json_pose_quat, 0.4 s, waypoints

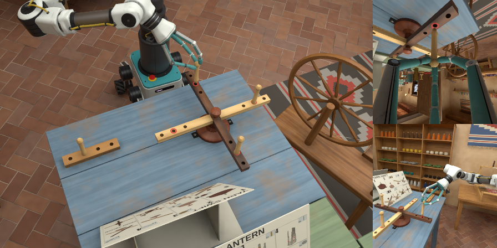R 554 -32 199, 51 57 -64, -43 82 39, 16, tips 0 -17 199, 12 6 198, -11 6 198. Base. Camera 1384 -469 1187, -50 25 -83, 38 92 5
{"arm": {"position": [0.554, -0.032, 0.199], "rotation": [0.327, -0.142, 0.895, 0.267], "gripper": 0.016, "thumb": [0.000, -0.017, 0.199], "index": [0.012, 0.006, 0.198], "middle": [-0.011, 0.006, 0.198]}, "base": [0.000, 0.000, 0.000]}

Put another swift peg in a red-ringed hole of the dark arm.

{"arm": {"position": [0.552, -0.032, 0.183], "gripper": 0.001, "thumb": [0.000, -0.003, 0.194], "index": [-0.005, -0.004, 0.190], "middle": [0.004, -0.004, 0.191]}}
